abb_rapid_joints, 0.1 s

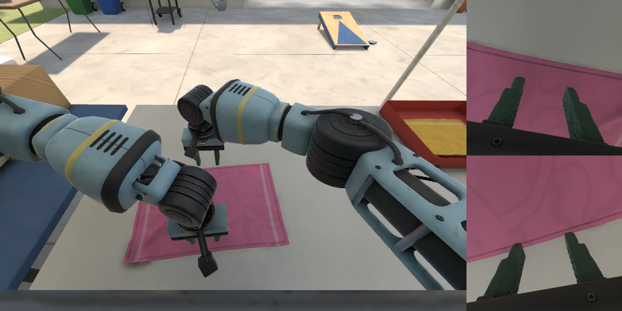R joints 109 -9 -95 51 87 -83 -121, 555 81 65, -1 -1 -100, -3 100 -1, 48. L joints 122 22 -113 129 81 -71 113, 325 68 63, 0 0 -100, -11 99 0, 46. Torso joints 407. Base. Head 0 50. Camera 190 0 528, 64 0 -77, 0 -100 0
T_ROB_R: MoveAbsJ [109.3,-9.1,-95.0,51.5,87.2,-83.2,-120.7], vmax, fine, tool0;
T_ROB_R: g_MoveTo 48.2;
T_ROB_L: MoveAbsJ [122.2,22.0,-112.9,128.7,80.8,-70.8,113.3], vmax, fine, tool0;
T_ROB_L: g_MoveTo 46.4;
Set_torso [407.0];
Set_base [0.0,0.0,0.0];
Set_head [0.0,50.0];

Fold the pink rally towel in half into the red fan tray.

T_ROB_R: MoveAbsJ [107.7,-10.4,-97.0,49.0,87.1,-80.9,-124.5], vmax, fine, tool0;
T_ROB_L: MoveAbsJ [120.0,21.0,-114.6,127.2,78.3,-69.9,113.0], vmax, fine, tool0;
Set_torso [410.2];
